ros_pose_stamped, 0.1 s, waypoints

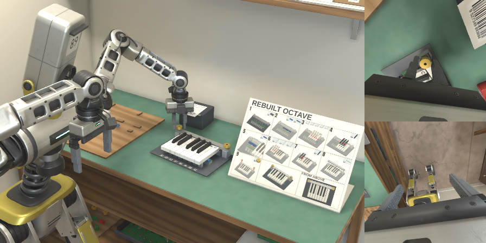R 322 -113 341, 0 0 -100, 0 -100 0, 110. L 152 616 65, 0 0 -100, 75 66 0, 31. Base. Camera 1093 -970 1033, -45 77 -46, 86 51 2
right_pose: {position: {x: 0.3224, y: -0.1125, z: 0.3411}, orientation: {x: -1.000, y: 0.000, z: 0.000, w: 0.001}}
right_gripper: {position: 0.1100}
left_pose: {position: {x: 0.1525, y: 0.6164, z: 0.0653}, orientation: {x: 0.415, y: 0.910, z: -0.001, w: 0.001}}
left_gripper: {position: 0.0307}
base: {forward: 0.0000, left: 0.0000, turn_left: 0.000}

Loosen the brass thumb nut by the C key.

right_pose: {position: {x: 0.3223, y: -0.1125, z: 0.3411}, orientation: {x: -1.000, y: 0.000, z: 0.000, w: 0.001}}
left_pose: {position: {x: 0.1524, y: 0.6163, z: 0.0650}, orientation: {x: 0.626, y: 0.780, z: -0.001, w: 0.001}}
base: {forward: -0.0004, left: 0.0000, turn_left: 0.000}
